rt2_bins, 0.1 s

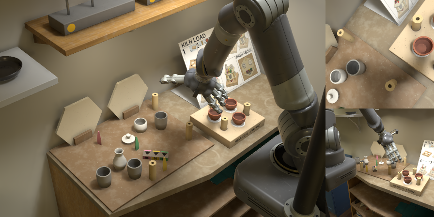R 557 -97 205, 49 -29 -82, -79 -54 -28, 152, tips 0 -120 156, 30 119 160, 0 117 161, -30 115 166. Base. Camera -351 920 1163, 58 -55 -60, -69 -73 1

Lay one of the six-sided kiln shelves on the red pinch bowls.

0 134 143 126 123 124 141 0 128 128 128 128 128 128 128 128 128 128 128 128 128 128 128
